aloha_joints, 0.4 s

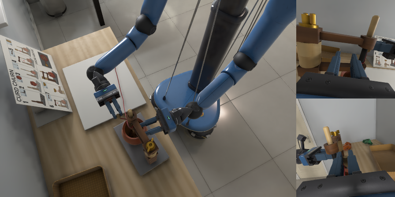R joints 9 23 61 91 -76 84, 651 -88 255, 39 92 0, 92 -39 0, 16. L joints -11 2 85 98 -21 81, 631 32 225, 86 -52 0, -52 -86 0, 29. Torso joints 778. Base. Camera 822 215 1054, -34 -28 -90, -61 80 -2
[-0.187, 0.040, 1.476, 1.710, -0.361, 1.422, 0.31, 0.157, 0.404, 1.070, 1.597, -1.326, 1.469, 0.18, 0.778, 0.000, 0.000, 0.000]

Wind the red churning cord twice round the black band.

[-0.205, 0.127, 1.369, 1.770, -0.347, 1.358, 0.31, 0.049, 0.558, 0.820, 1.633, -1.254, 1.369, 0.00, 0.778, 0.000, 0.000, 0.000]
